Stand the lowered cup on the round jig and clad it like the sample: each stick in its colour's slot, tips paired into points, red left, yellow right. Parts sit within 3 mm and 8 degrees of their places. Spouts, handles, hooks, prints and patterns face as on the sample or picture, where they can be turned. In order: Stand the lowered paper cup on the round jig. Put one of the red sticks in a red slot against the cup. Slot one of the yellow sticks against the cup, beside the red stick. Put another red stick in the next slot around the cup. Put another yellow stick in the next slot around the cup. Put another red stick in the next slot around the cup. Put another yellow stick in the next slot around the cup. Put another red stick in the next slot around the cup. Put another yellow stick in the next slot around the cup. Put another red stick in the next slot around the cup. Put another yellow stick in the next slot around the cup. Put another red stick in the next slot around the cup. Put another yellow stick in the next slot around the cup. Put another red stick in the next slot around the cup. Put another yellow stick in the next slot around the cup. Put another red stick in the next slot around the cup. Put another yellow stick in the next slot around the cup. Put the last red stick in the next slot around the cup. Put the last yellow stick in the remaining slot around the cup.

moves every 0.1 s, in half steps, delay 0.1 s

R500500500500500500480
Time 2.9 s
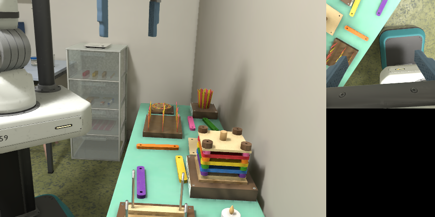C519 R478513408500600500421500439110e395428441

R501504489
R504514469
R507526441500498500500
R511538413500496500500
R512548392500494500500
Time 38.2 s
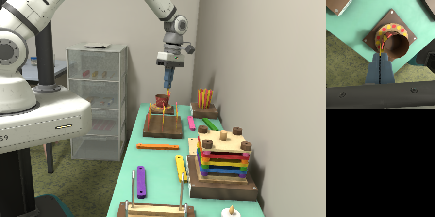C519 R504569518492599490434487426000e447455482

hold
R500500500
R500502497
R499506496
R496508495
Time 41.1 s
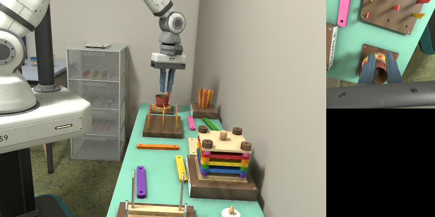C519 R502566493497600497405496470016e441445467

R495524425503544495500
R498538461500524497500
R499540486
R500528500
hold
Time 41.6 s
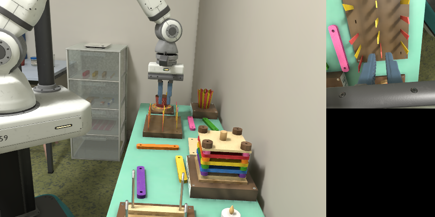C519 R501573477500600500400500503016e442444459

hold
hold
R500500500500500500485
hold
hold
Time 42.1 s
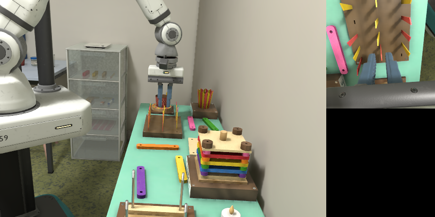C519 R501574477500600500400500503016e443444460

hold
hold
hold
hold
R500480500
R500452500
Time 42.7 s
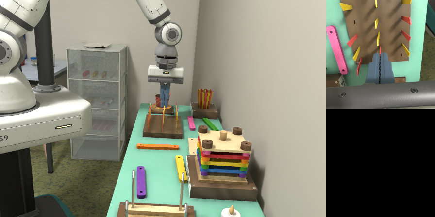C519 R501574477500600500400500503000e443444460

R503426520500490500500
R506418553498474501500
R509432592495454504500
R508454618494436505500
R511472634494424505500
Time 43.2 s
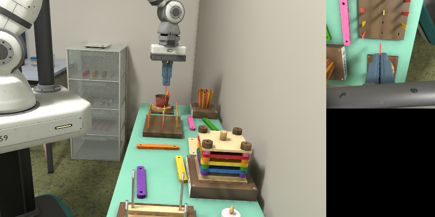C519 R502557489499600498402499481000e435440461

R511476638495420506500
R509482632495418509500
R508492623495420509500
R500524584497424510500
R488564530497432510500
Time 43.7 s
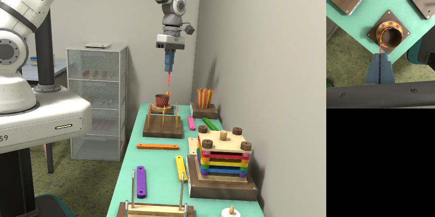C519 R504553522496599491437490423000e440448478

R484584482498452507500
R484576467500474503500
R488548471
R493522485
R499506496500500500500
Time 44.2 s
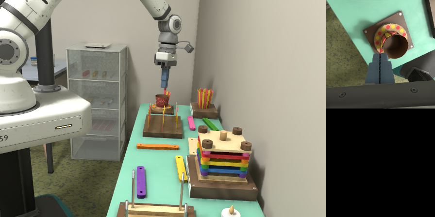C519 R501569519496599488463488408000e444453483

R500500500
hold
R500500500
R500504497
R501510494
R498514494
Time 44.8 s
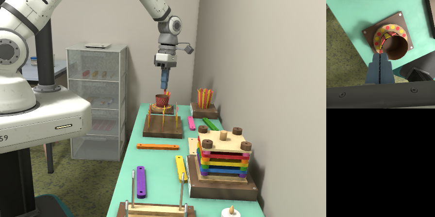C519 R501570519496599488463487408000e444454483

R499518496
R499518498
R500516497
R499508498
hold
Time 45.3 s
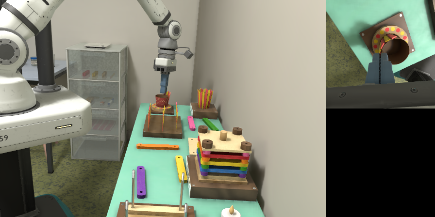C519 R501574518496599488463487408000e446455484

hold
R500500500
hold
hold
hold
R500500500500500500515
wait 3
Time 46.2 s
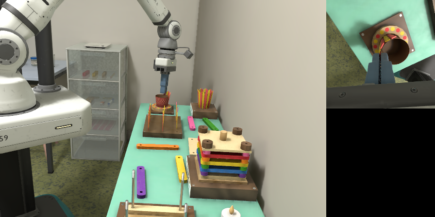C519 R501574518496599488463487408006e446455484

R500496500
R500478500
R500458497502506499500
R493460468502530496500
R483478430504560492500
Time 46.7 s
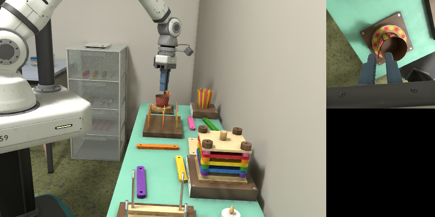C519 R501570518496599489462488408016e444453482

R475492400505584491500
R471494391507596489500
R469494389505600491500
R471496391507598492500
R474502398505586494500
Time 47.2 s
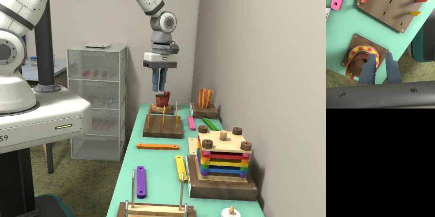C519 R495566495498600496411496454016e437443467

R478514410505570496500
R486532443503542498500
R493548475500518500500
R498538497
hold
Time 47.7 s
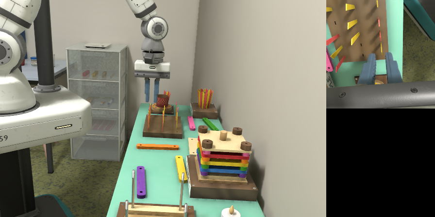C519 R490572477500600500400500503016e435440459

hold
hold
R501500502
hold
R500500500500500500485
hold
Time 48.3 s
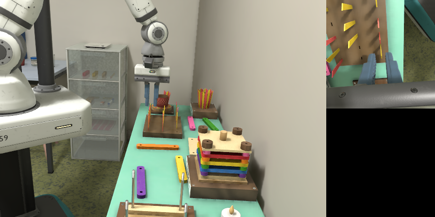C519 R490574477500600500400500503016e437441460

hold
hold
hold
hold
R500498500
R500476500
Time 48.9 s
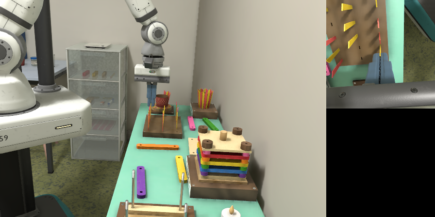C519 R490574477500600500400500503000e437441459

R501448502500498500500
R504426518500488500500
R506422541498474501500
R511438570496450501500
R515462590496430501500
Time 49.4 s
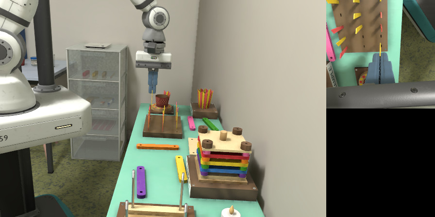C519 R491561481500600499400500495000e429437458

R516478602494416502500
R516482605494412505500
R516480605494410505500
R517482603495410506500
R518492598493412508500
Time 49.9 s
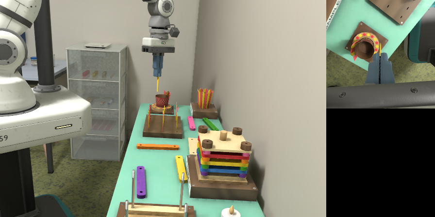C519 R494554505500600494427495432000e431440469

R519508589493414508500
R515542555495422509500
R508572514496436508500
R503582485498460504500
R500568477500482500500
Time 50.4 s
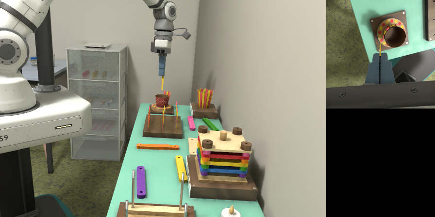C519 R498560522499599488489488401000e439449482

R499538483
R500514490500500500500
hold
R500500500
hold
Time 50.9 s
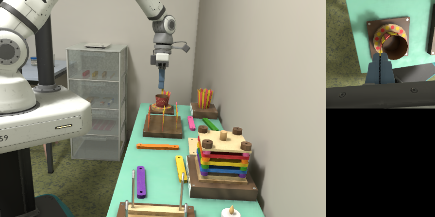C519 R498569519500599487497487401000e442452483

R500502500
R500506497
R499510496
R499514496
R500516497
R500518497
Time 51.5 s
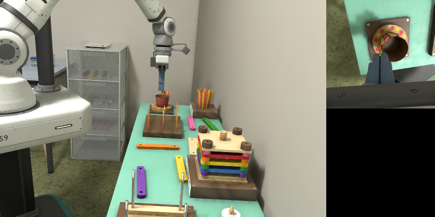C519 R498572518500599487497487401000e442452483

R500516497
hold
hold
R500500500
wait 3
R500500500500500500515
